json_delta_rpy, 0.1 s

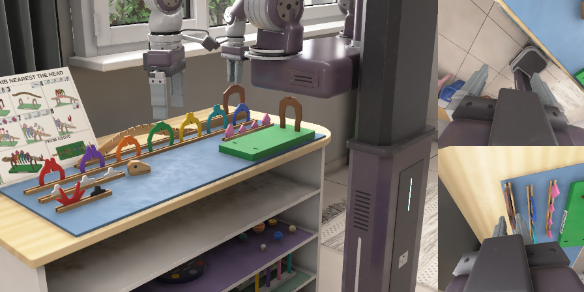R 599 -269 899, 3 0 -100, -100 1 -3, 23. L 138 438 1007, 0 -1 -100, 49 -87 1, 94. Base. Camera -695 1147 1280, 66 -68 -31, -72 -69 -2

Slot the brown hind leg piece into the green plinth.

{"right": {"position": {"x": -0.4, "y": 0.0, "z": -5.3}}}
